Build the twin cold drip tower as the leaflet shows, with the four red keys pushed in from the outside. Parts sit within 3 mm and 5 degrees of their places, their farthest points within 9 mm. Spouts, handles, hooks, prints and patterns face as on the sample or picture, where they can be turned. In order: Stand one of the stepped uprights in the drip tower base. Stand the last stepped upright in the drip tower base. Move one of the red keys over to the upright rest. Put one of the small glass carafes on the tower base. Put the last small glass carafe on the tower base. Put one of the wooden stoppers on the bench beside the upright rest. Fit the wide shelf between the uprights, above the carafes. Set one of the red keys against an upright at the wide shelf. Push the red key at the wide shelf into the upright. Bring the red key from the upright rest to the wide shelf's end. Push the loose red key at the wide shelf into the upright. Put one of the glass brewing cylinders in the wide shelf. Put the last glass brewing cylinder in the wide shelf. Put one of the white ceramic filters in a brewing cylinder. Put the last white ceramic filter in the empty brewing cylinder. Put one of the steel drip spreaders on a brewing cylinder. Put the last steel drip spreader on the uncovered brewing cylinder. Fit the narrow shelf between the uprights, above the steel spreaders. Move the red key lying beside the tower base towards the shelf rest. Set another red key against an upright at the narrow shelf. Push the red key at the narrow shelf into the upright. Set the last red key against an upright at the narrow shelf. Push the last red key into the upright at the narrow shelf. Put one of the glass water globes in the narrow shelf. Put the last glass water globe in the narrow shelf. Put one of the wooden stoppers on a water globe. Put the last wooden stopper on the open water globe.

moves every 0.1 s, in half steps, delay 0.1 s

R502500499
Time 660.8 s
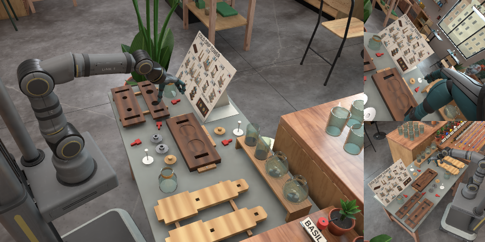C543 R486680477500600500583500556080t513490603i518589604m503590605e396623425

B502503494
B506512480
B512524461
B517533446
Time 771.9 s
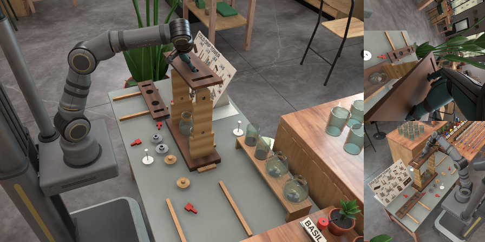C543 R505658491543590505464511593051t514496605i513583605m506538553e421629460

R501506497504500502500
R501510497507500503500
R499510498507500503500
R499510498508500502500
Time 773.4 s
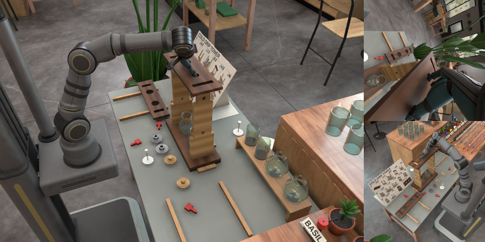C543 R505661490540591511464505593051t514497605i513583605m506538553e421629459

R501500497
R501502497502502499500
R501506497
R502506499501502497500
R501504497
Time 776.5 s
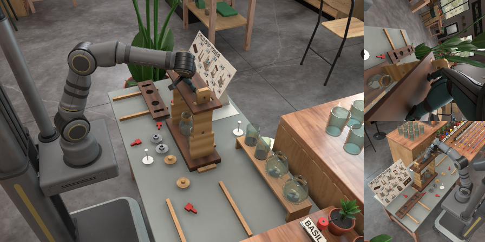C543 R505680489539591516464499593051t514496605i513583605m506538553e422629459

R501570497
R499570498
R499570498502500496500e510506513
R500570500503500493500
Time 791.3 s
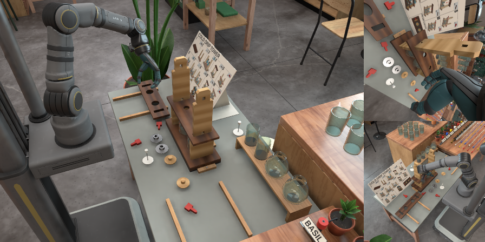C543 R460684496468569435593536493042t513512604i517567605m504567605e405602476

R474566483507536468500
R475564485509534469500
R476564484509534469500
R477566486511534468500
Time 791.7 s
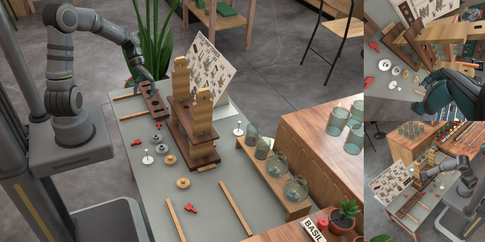C543 R455695494469577444595519474042t513512604i517567605m504567605e403604480

R477566486512534469500
R480568486515536470500
R480568486516536472500
R482572485519536473500
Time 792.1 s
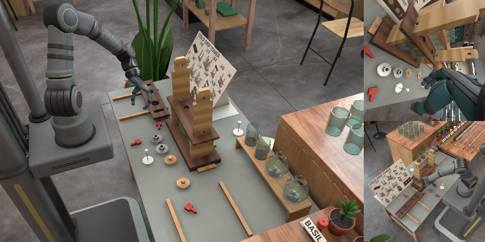C543 R451707492474586455589504455042t513512604i517567605m504567605e402608485

R482574485520536474500
R482580485519538477500
R482584485518540480500
R486592488519540484500
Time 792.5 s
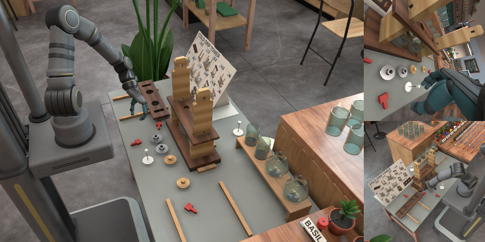C543 R448719491479592468579498439042t513512604i517567605m504567605e400611490

R488596488518540487500
R493596492514536492500
R497588495510530497500
R500568496
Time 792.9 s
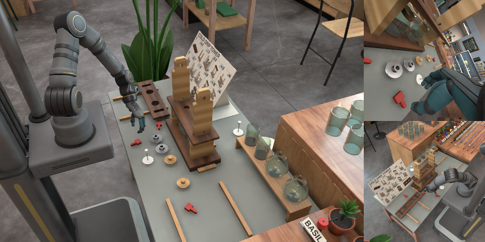C543 R446737490481597483561498421042t513512604i517567605m504567605e404624502

R501548497503508501500
R501526497
hold
hold
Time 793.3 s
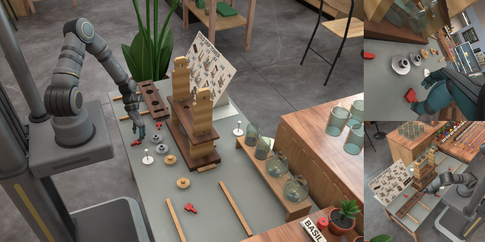C543 R445745489480597486556499417042t513512604i517567605m504567605e406629505

hold
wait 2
R502506499
R502516499502500499500
R502528499
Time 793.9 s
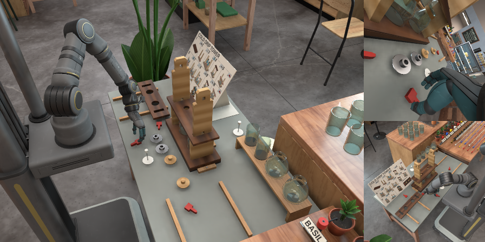C543 R445746489480597486556500417042t513512604i517567605m504567605e406629505

R502534499
R502532499
R502526499
R500516500
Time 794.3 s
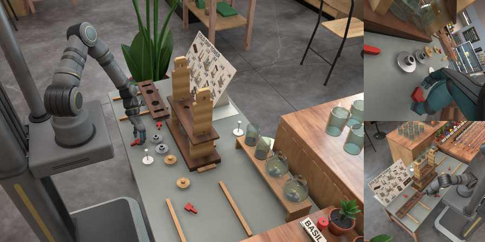C543 R446752489481597486556500417042t513512604i517567605m504567605e407634508

hold
hold
Rt500503500i500497500m500497500
Rt500509500i500492500m500492500
Rt500512500i500488500m500488500
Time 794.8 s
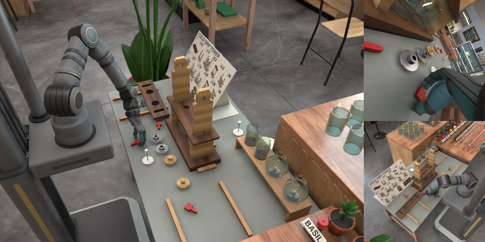C543 R445753489481597486556500417040t513513604i517566605m504565605e407635508

Rt500511500i500488500m500488500
R502500499t500502500i500498500m500499500
Rt501509497i500495498m500498498
Rt502519494i500490496m500496497
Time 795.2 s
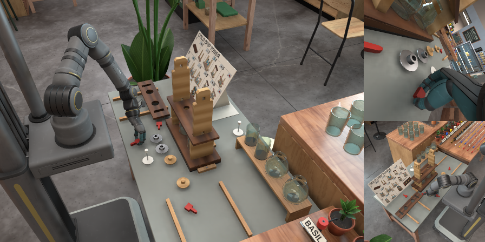C543 R446753489481597486556500417023t513521605i517557606m504556606e407635508

Rt502523492i500486495m500493497
Rt502521493
Rt502521493i500485496m500492498
R502498499t501515496i500490498m500494499
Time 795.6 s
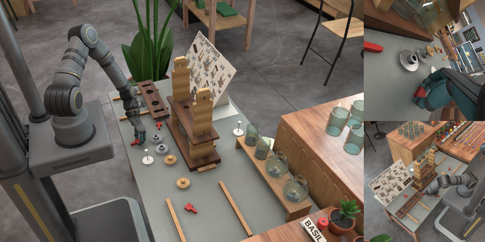C543 R446753489481597486556500417020t513523604i518556605m503557605e407635508

R502490499
R502476499i499490497
R502454503501492502500
R503432512501482502500
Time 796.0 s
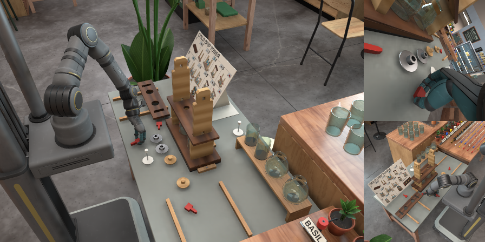C543 R446752490481597487556500417021t513523604i518556605m503557605e406634507

R506416529503470501500
R508408544503462501500
R512410556505456501500t502518494i500489496
R519418563505454501500t502520493i500487496m501493497
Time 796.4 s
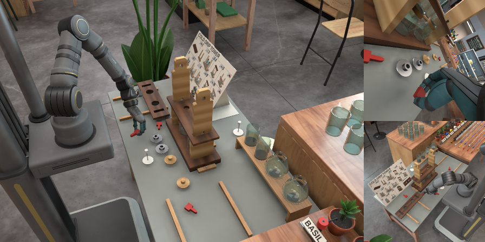C543 R447737495483597485570502429021t513523604i518556605m503556605e400620499

R525424565505454501500t502523492i499486496m501492497
R530430566505454501500t502522492
R534434564504454500500t501515495i499490497m500494498
R538438564504454500500m500495498
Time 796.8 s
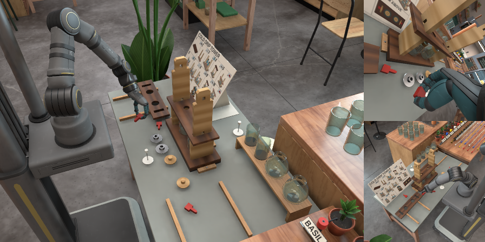C543 R451724506486598484587504450020t513523604i517556605m504556605e398613492

R543440560503454498500
R549442559503454498500
R554444556501454497500
R562446554498454497500
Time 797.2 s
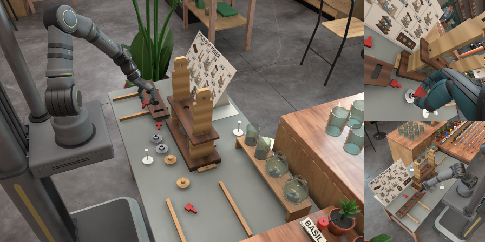C543 R457715515491598483596504473021t513523604i517556605m504556605e399610489

R569450550497454495500
R578454544497454495500
R587460537497454495500t501517495m500494498
R596468529495454496500
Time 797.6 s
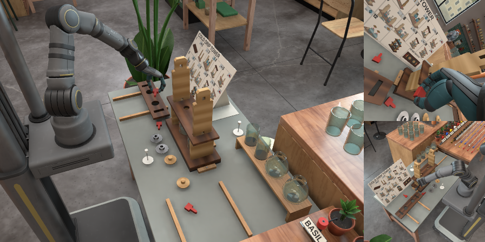C543 R470705525499598479600502503021t513523604i517556605m504556605e404609487

R601486517495456496500
R596508508496460498500t502519494i500488496
R572530499499468498500t502521493i500487496m500493498
R545546497500478500500t502522492i500486495m500492497
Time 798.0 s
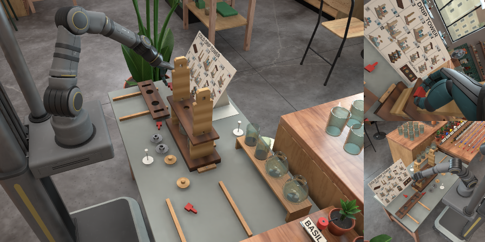C543 R487704528506597477596501528021t513523604i517556605m504556605e412611488

R519546496502488499500
R506538499t501516495i500491497m500495498
R502522499
hold
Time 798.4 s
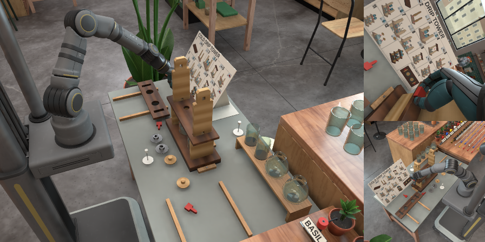C543 R491710528508597477594500535020t513523604i518556605m504556605e414614491

R501502497t501515496m500494498
hold
hold
R502502496501500502500
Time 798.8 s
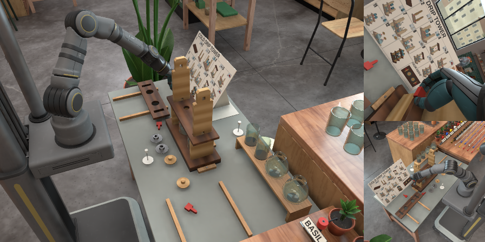C543 R491712528508597478594500535021t513523604i518556605m504557605e414615492

R503504493
R504504491499500503500
R503502489
hold
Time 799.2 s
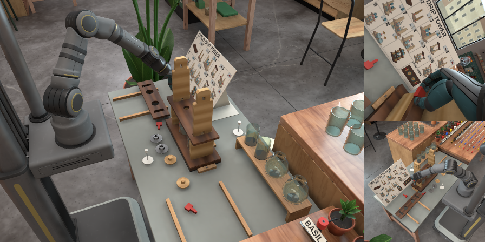C543 R491712527507597478594501535021t513523604i518556605m504556605e415615491

R503500493
R502500496
hold
hold
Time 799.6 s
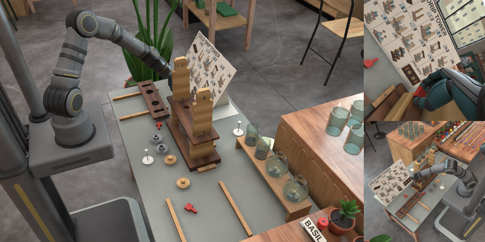C543 R491712526507597477594501535021t513523604i518556605m504556605e415615491

Rt501512497i499493499m500496499
Rt500504499i500498499m500499499
Rt500499500i500501500m500501500
Rt500499500m500501500
Rt500498500i500502500m500502500
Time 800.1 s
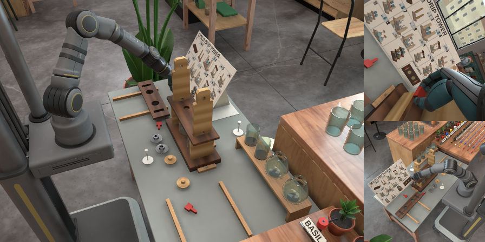C543 R491713526507597477594501535024t513521604i518558605m504558605e415615491

Rt500498500i500502500m500502500
Rt500494500i500506500m500505500
Ri500505500m500505500
hold
hold
